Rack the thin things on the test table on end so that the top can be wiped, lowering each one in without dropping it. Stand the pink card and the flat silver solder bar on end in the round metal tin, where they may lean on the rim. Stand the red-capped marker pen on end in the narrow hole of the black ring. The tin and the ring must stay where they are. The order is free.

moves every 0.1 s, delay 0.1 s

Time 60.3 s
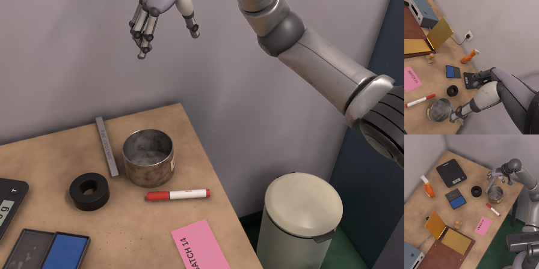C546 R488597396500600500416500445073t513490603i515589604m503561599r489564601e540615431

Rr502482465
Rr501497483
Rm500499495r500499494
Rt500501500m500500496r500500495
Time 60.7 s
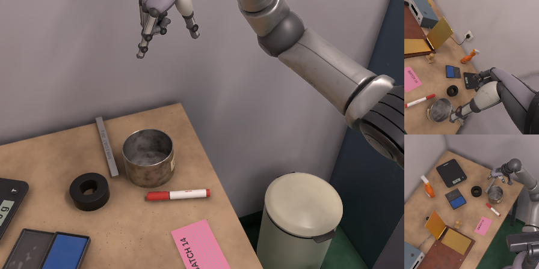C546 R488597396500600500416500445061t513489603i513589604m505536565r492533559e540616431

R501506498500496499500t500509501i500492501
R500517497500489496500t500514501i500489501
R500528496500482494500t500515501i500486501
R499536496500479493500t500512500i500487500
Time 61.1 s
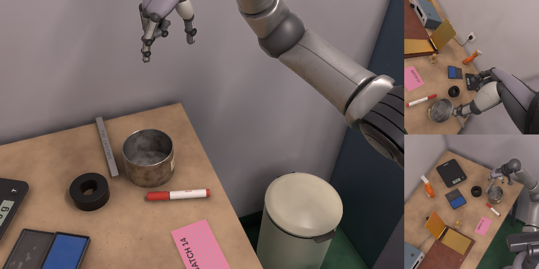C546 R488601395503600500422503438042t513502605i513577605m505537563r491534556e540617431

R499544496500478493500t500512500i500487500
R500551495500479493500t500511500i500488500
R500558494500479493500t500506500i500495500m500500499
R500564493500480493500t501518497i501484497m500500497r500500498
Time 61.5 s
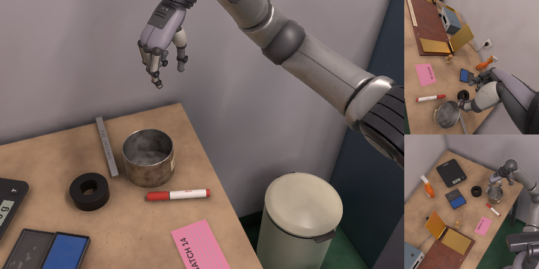C546 R488616394511599502439508421022t513515605i513563605m505537562r491534556e543624433

R500567493499481493500t500502500i500498500m501500500r501500500
R500569493499481493500t501508498i501490498m501500500r500500499
R501569493499481493500t499494501i499506501m500500502r500500501
R501569493500481493500i499505501
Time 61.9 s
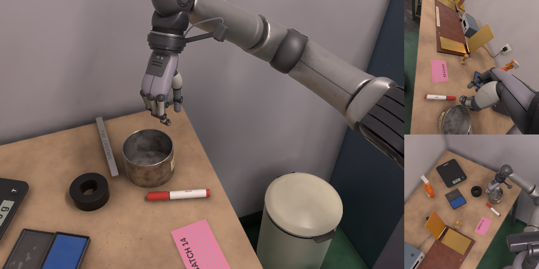C546 R488638392518598504458511410011t513523603i513555604m506537562r492534555e547630435

R501567493500481494500
R500565493500481494500
R500559493500480493500
R500553494500479493500
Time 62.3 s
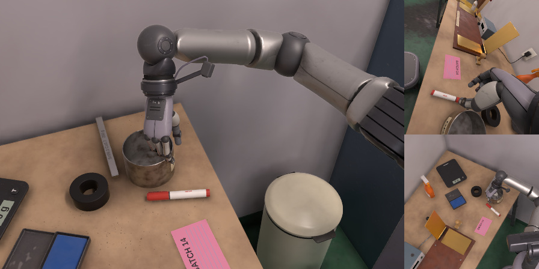C546 R488657391523597508476513404019t512518605i513561605m505537563r492534555e548631435

R500546495500478493500
R500541495500478493500
R500530496500482494500
R500518497
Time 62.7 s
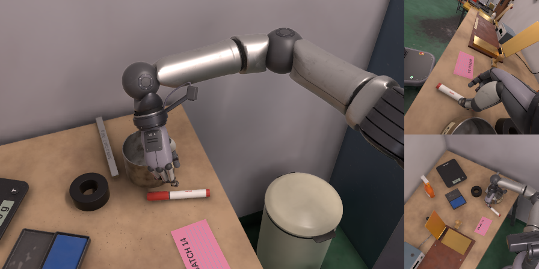C546 R488673389529595515503514401019t512517605i513561605m505537563r492534556e541626432

hold
R501502499500498500500
hold
hold
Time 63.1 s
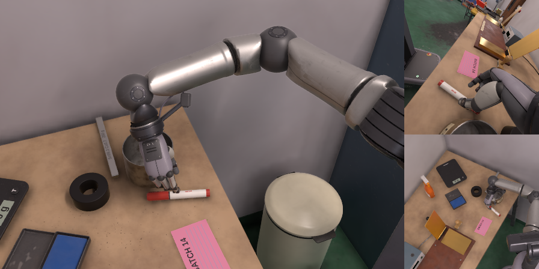C546 R488675389529594516508514401019t512517605i513561605m505537563r492534556e539624431

hold
hold
hold
R501498499
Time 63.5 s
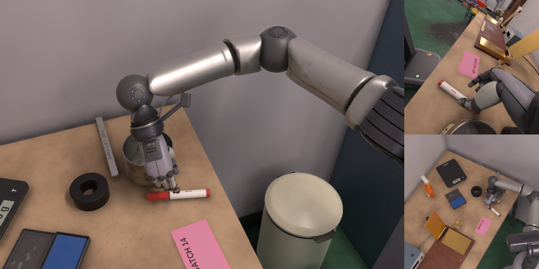C546 R488675389529594516508514401019t512517605i513561605m505537563r492534555e539624431

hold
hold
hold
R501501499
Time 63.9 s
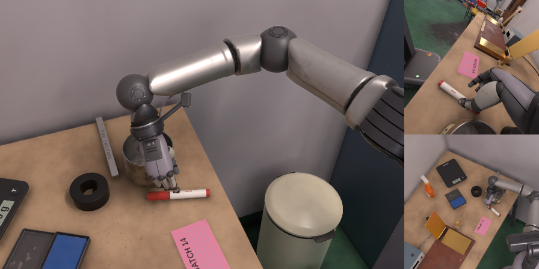C546 R488675389529594516508514401019t512517605i513561605m505537563r492534556e539625431

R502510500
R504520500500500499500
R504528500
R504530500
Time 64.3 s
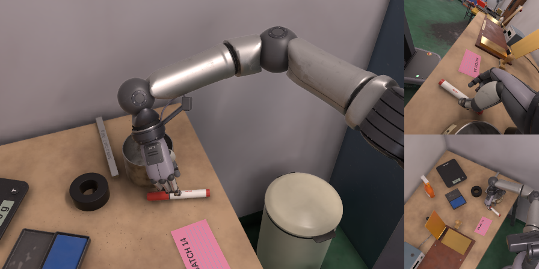C546 R489679389530594516508514401019t512517605i513561605m505537563r492534556e539625431

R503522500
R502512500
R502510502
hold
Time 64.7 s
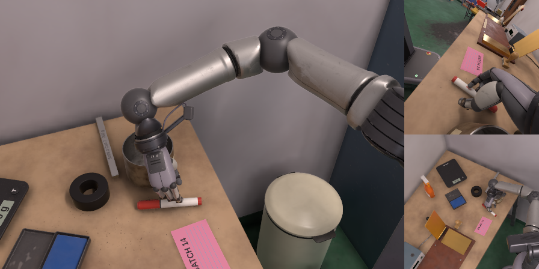C546 R489683388529594514508513401018t512517605i513558604m505537563r492534556e539625430

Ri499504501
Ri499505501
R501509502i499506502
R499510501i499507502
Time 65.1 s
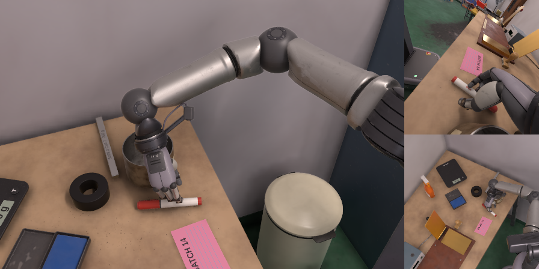C546 R489683388529595514508512401018t512517605i513558604m505537563r492534556e539625430

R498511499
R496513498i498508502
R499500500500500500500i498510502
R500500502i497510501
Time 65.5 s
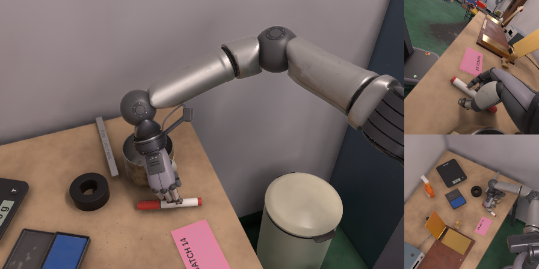C546 R489684387530594514508512401021t512517605i513565606m505537563r492534556e537624429

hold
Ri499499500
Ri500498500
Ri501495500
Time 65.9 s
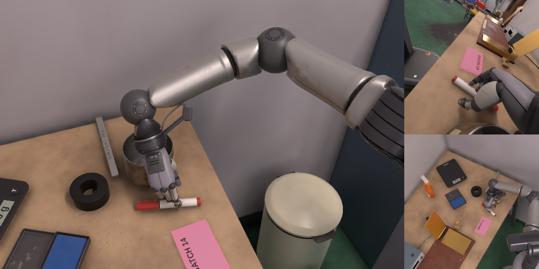C546 R489683388530595514508512401022t512517605i511567606m505537563r492534556e539625430

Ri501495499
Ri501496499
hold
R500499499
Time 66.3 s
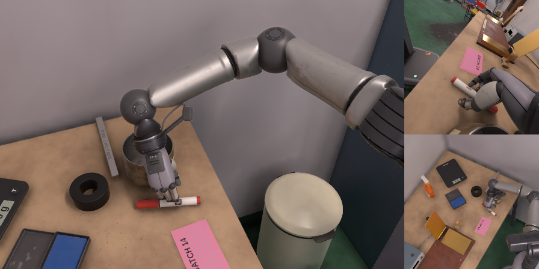C546 R489683388530595514508512401020t512517605i513562605m505537563r492534556e538625430

R495501493495500499500
R488503487489500499500
R486503486488500499500
R490502490
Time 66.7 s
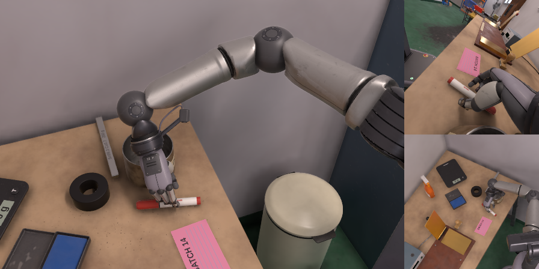C546 R486684385531595506508504400020t512517605i513561605m505537563r492534556e535623427

hold
hold
hold
hold
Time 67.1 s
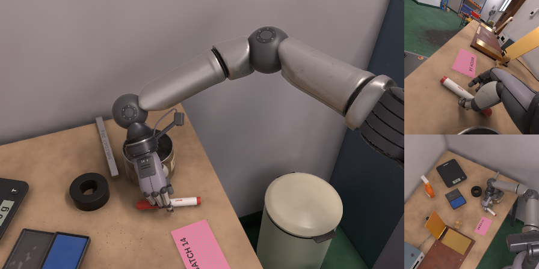C546 R485684384531595503508500400020t512517605i513561605m505537563r492534556e534622426

R500500500
R500503500
R500505500
R501507500
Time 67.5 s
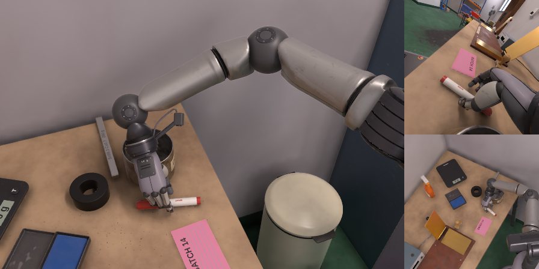C546 R485685384531595503508500400020t512517605i513561605m505537563r492534556e534622426

R501507500
R501507500
R501507499
R500507499
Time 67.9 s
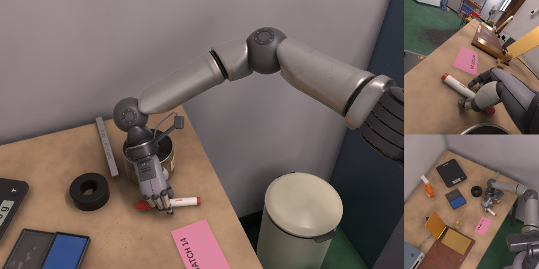C546 R485687384531595503508500400020t513517605i513561605m505537563r492534556e533622426

R501499499
R501499500t500501500
Rt499502500
hold
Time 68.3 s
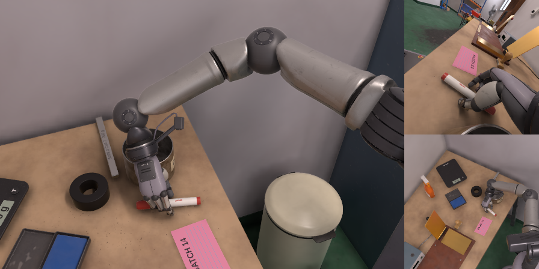C546 R485687384531595503508501400020t513517605i513561605m505537563r492534556e533622425

hold
hold
Rt500503500i500498500
Rt500505500i500496500
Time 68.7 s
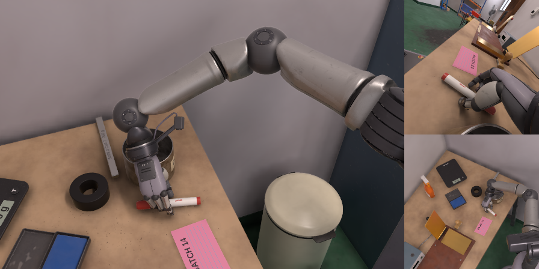C546 R485687384531595503508500400018t512518605i513561605m505537563r492534556e533622426

Rt500505500i500496500
Rt500505500i500496500
Rt500505500i500496500
Rt500504500i500496500
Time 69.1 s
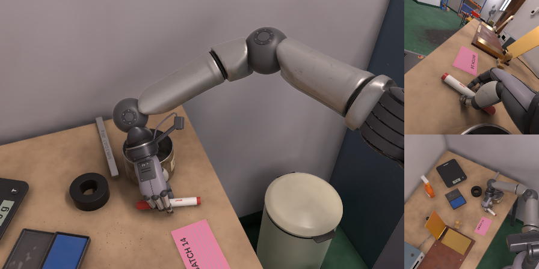C546 R485687384531595503508500400010t513524605i513556605m505537563r492534556e533622426

Rt500505500i500496500
Rt500505500i500496500
R501499499t499501500i500495500
Rt500506498i501495499m500500499
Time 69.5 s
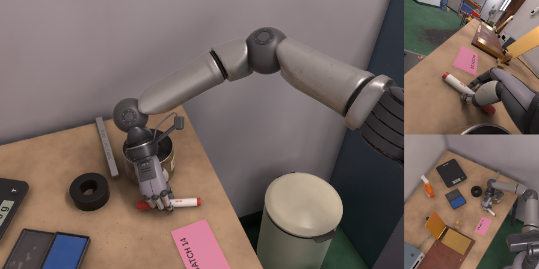C546 R485687384531595503508500400006t513527605i513553606m505537563r492534556e533622426

Rt501514495i502488496m500500497r500500498
Rt502517494i503486495
Rt501509497i501492497m500500497r500500497
Rm500500497
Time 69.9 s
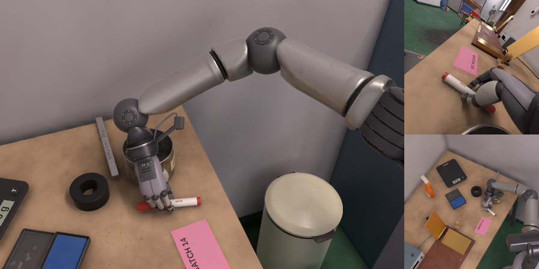C546 R485687384531595503508500400004t513528604i514553606m505537560r492534553e533622426

Rr500500498
Rm500500497r500500498
hold
Rm500500497r500500498
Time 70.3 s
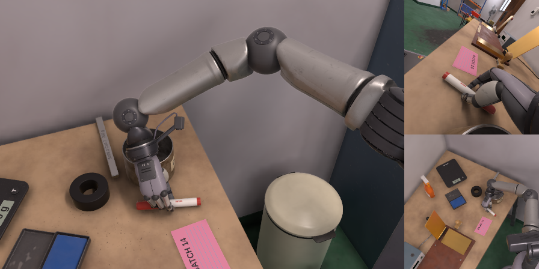C546 R485687384531595503508500400004t513528604i513553605m506537556r492534551e533622426

hold
Rm500500498r500500498
hold
hold
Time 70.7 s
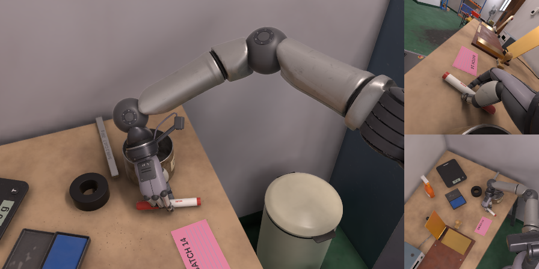C546 R485687384531595503508500400004t513528604i513553605m506537554r492534549e533622426

Rm500501499r500501499
hold
hold
R500498500
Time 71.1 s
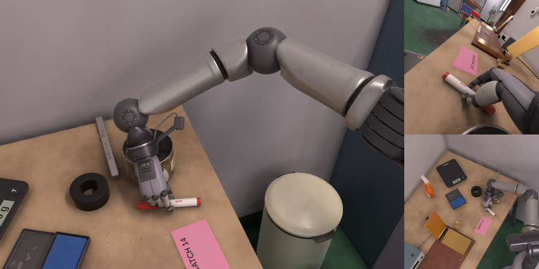C546 R485687384531595503508500400005t513528604i513553605m506538553r492535548e533622426

R500493500t501508498r500501499e499494499
R500485499e499486499
R501476499e499478499
R501468499e500473500
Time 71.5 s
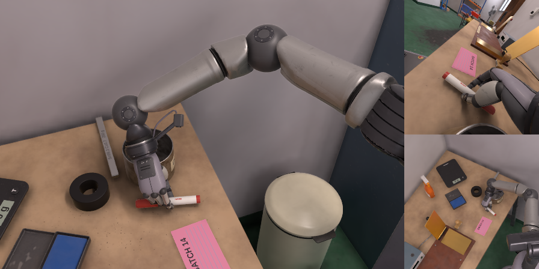C546 R484684384531595503508500400005t513528604i513552605m506538553r492536547e533619426

R501465499e501471501
R501467500e500471500
R501469500500500499500e500471500
R501471500e500472500
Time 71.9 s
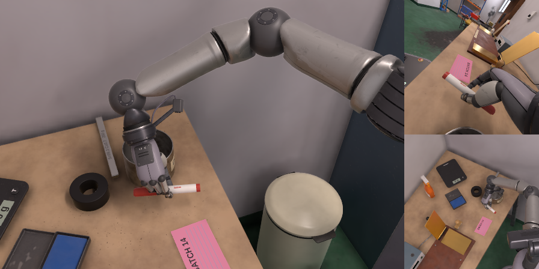C546 R485674384531595503508500400005t513528604i513552605m506538553r492536547e533612426

R501472499e500473500
R501473499e500473500
R501473499e500473500
R501475499e499473499
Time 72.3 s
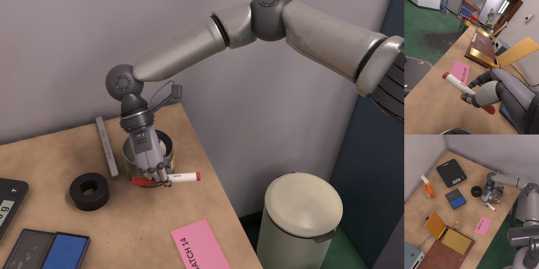C546 R485665384531595503508500400005t513528604i513552605m506538553r492536547e533601426

R501481499e498475498
hold
hold
hold
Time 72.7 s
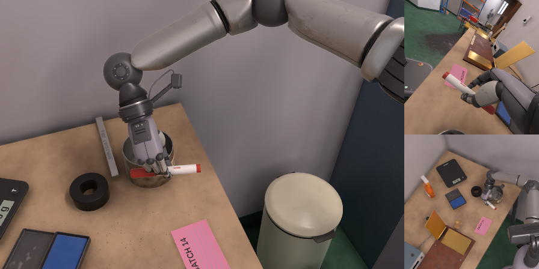C546 R485660384531595503508500400005t513528604i513552605m506538553r492536547e533595425

R500499500
hold
hold
R494499498503504506500
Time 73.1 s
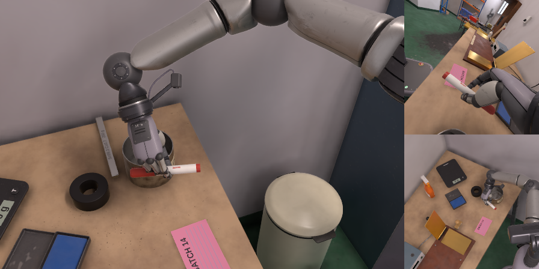C546 R485660384531595503508500400005t513528604i513552605m506538553r492536547e533595425

R487499496507508512500
R481499495510512516500
R479499494511513518500
R478499494512513519500
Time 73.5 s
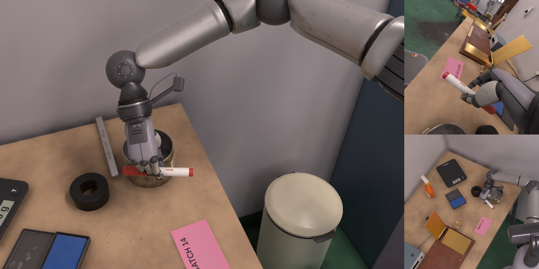C546 R479660383519598509497510401005t513528604i513552605m506538553r492536547e535596428

R477500494512513519500
R477500494512513519500
R477500494512513519500
R477500494511513519500
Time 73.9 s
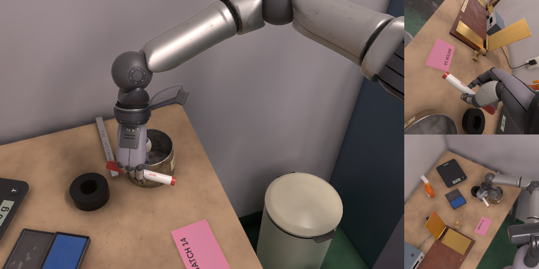C546 R471661382501598521480521404005t513528604i513552605m506538553r492536547e537596429

R477500494511513519500
R478500493511513519500
R478501494512513519500
R478501494512513519500
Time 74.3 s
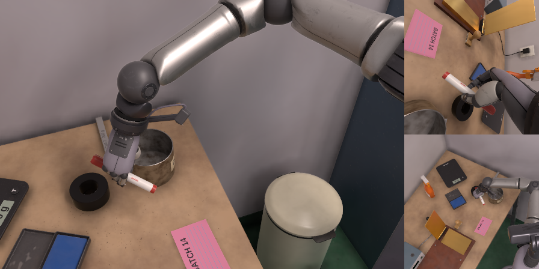C546 R463661381486593535462527412005t513528604i513552605m506538553r492536547e536595428

R478501495512513519500
R479501496512513519500
R480501497512513519500
R482501498512513519500
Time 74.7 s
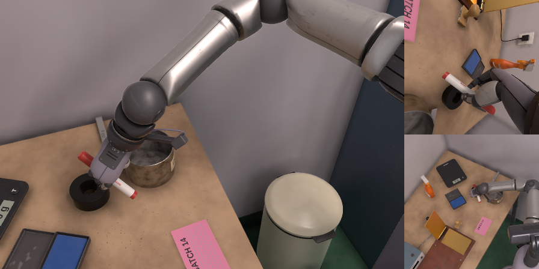C546 R456662381474583550444529422005t513528604i513552605m506538553r492536547e531593424

R483501500511513519500
R485501502511513519500
R485501503511513519500
R487501505512513519500
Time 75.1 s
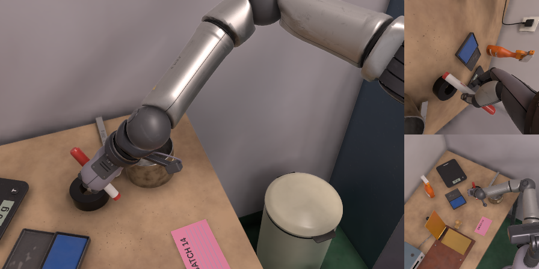C546 R451662382467570564428525435005t513528604i513552605m506538553r492536547e526590418

R488502506512514519500
R489502507512513519500
R490502508512513519500
R490502509512513519500
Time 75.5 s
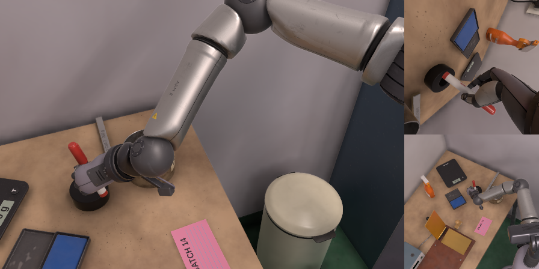C546 R446662385465553577415517450005t513528604i513552605m506538553r492536547e521590410

R491502509512513519500
R491503509512513519500
R491502508511512518500e485510462
R493501506508509513500e489506469
